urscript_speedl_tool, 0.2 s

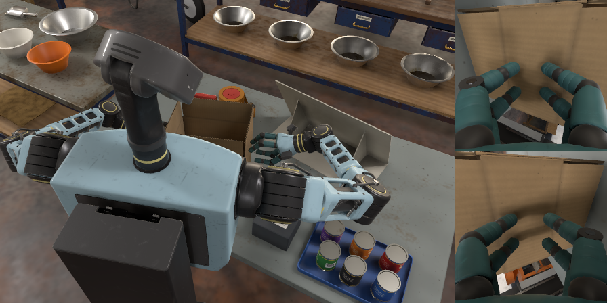R 84 914 854, -89 41 17, 41 91 -7, 31, tips 18 -25 131, 19 23 132, -19 23 131, -19 -25 131. L -205 914 905, 90 42 -16, 41 -91 -8, 26, tips 18 20 130, 19 -22 131, -19 -22 131, -19 19 130. Base. Camera 1839, -1 73 68, 100 1 0

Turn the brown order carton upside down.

speedl(in_tool([0.002, 0.018, -0.041, 0.00, 0.00, 0.00]), a=5) # right
rq_move(182) # right
set_thumb([-0.001, 0.005, 0.000]) # right
set_index([0.000, 0.000, 0.000]) # right
set_middle([0.000, 0.000, 0.000]) # right
set_ring([0.000, 0.005, -0.001]) # right
speedl(in_tool([0.001, -0.016, -0.039, 0.00, 0.00, 0.00]), a=5) # left
rq_move(192) # left
set_thumb([0.000, 0.000, 0.000]) # left
set_index([0.000, 0.000, 0.000]) # left
set_middle([0.000, 0.000, 0.000]) # left
set_ring([0.000, 0.000, 0.000]) # left
set_base([0.000, 0.000, 0.00])
